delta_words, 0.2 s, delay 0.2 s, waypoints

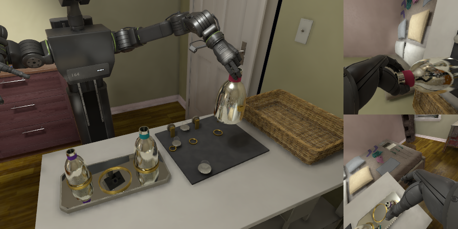R -473 297 605, 77 61 -20, -50 37 -79, 81, tips 13 -10 103, 18 89 104, 3 90 105, -11 90 102, -24 88 86. L 216 305 728, 61 79 8, -13 0 99, 35, tips 12 -16 104, 20 -63 105, 5 -64 105, -9 -36 47, -18 -35 43. Base. Camera 673, 0 55 84, 100 0 0

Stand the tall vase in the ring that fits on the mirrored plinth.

R left 1 tipaway 0 L left 77 up 23 near 43 cw 20 close 14t499481495i499510498m500510496r501501500l501501501 B499500500
